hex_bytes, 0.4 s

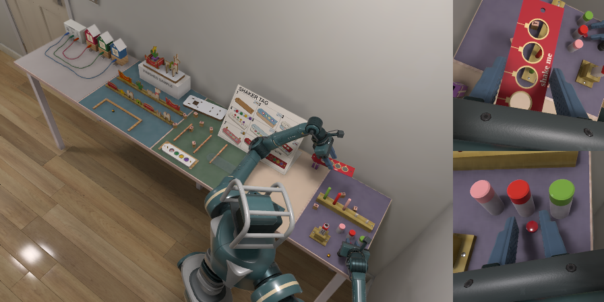R 667 1479 727, 26 60 76, 95 0 -32, 27. L 564 1263 1002, 56 79 -24, -40 0 -92, 55. Base. Camera 1518, 6 77 63, 100 -8 0

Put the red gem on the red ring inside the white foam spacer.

7EA8148378667FB7B5C7E800800800800800800834800800800
